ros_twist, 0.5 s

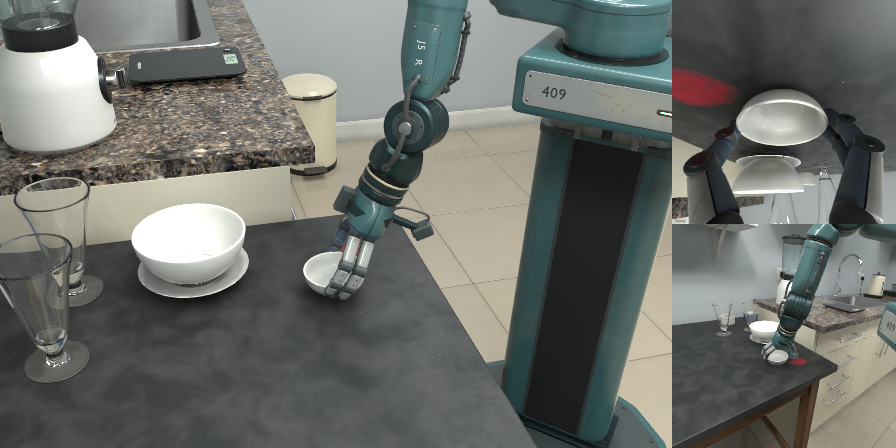R 404 -229 30, 26 -35 -90, 81 59 0, 78, tips 0 -48 122, 10 43 123, -10 44 123. Camera 1064 180 565, -73 -45 -51, -53 85 0

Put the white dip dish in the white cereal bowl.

twist: {linear: {x: 0.002, y: -0.002, z: 0.090}, angular: {x: 0.00, y: 0.00, z: -0.03}}
gripper: {position: 0.061}
thumb: {thumb_x: 0.000, thumb_y: 0.010, thumb_z: -0.002}
index: {index_x: 0.000, index_y: -0.009, index_z: 0.000}
middle: {middle_x: 0.000, middle_y: -0.010, middle_z: 0.000}
